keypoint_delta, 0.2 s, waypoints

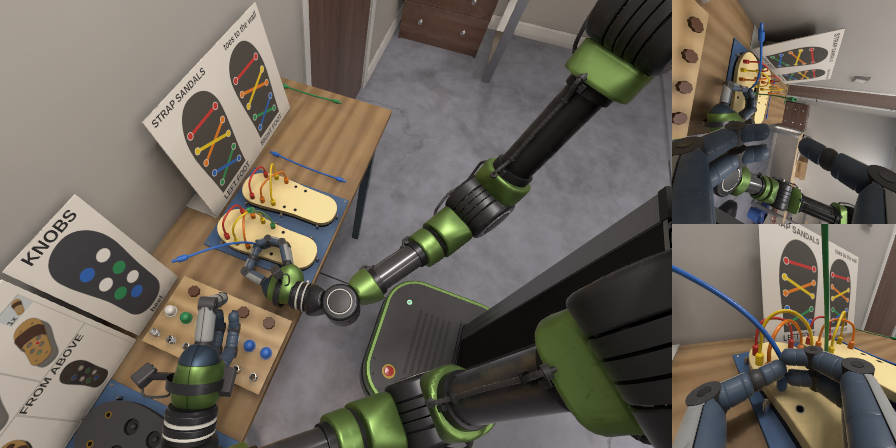R -154 707 344, -58 1 82, 80 -18 57, 0, tips 0 -7 129, 12 6 131, -12 9 131. L -149 522 155, 5 34 94, 3 -94 34, 27, tips 0 23 129, 12 -22 131, -12 -21 131. Base. Camera 1586, 3 87 49, 100 -3 0

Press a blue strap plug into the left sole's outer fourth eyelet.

R500507500496503497504501503t500506496i500495497m500496498 L500500500498497502498505499t500501500i500500500m500499500 B500500500
